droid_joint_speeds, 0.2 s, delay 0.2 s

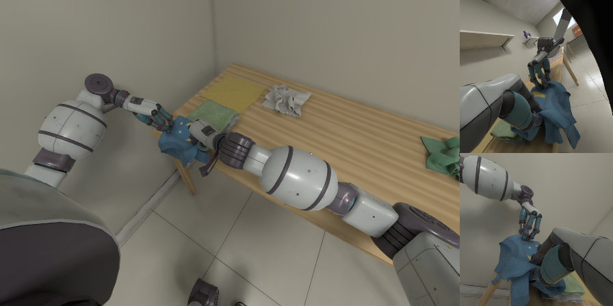R joints 79 15 -83 114 18 -47 42, 525 325 869, 20 39 -90, 40 80 44, 1, tips 20 43 154, 34 63 155, 7 66 156. L joints 20 47 23 96 110 -91 -74, 528 482 870, 13 -42 -90, -27 86 -44, 0, tips 20 -46 154, 29 -66 156, 6 -65 155. Torso joints 444. Base. Head 26 54. Camera 199 32 1389, 52 25 -81, 44 -90 0

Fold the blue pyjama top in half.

[0.07, 0.01, 0.03, -0.05, 0.11, 0.04, -0.04, 1.00, 0.000, 0.000, 0.000, 0.000, 0.000, 0.000, 0.000, 0.000, 0.000, 0.12, 0.02, -0.08, -0.05, -0.01, 0.02, 0.05, 1.00, 0.000, 0.000, 0.000, 0.000, 0.000, 0.000, 0.000, 0.000, 0.000, 0.000, 0.000, 0.000, 0.00, 0.00, 0.00]
